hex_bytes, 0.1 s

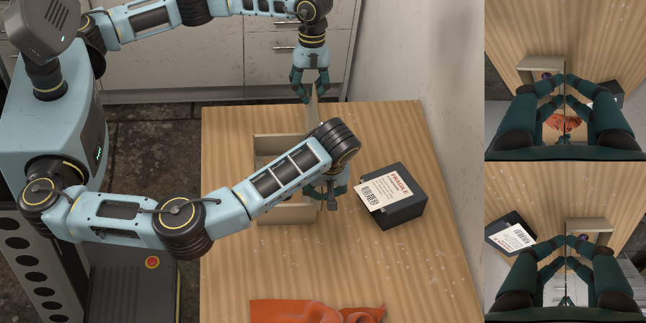R 154 1056 777, -1 97 26, -100 0 -3, 0, tips 19 -6 130, 19 8 131, -19 7 130, -19 -7 131. L 145 1057 1052, 1 97 -26, 100 1 4, 0, tips 19 6 131, 19 -8 131, -19 -8 131, -19 6 130. Base. Camera 2039, -1 78 63, 100 1 0

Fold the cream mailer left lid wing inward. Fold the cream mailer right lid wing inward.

8038207FD8378068D1FFF8008008008008008008008008008008008007FD7DE8017C980072EFFF800800800800800800800800800800800800800800800
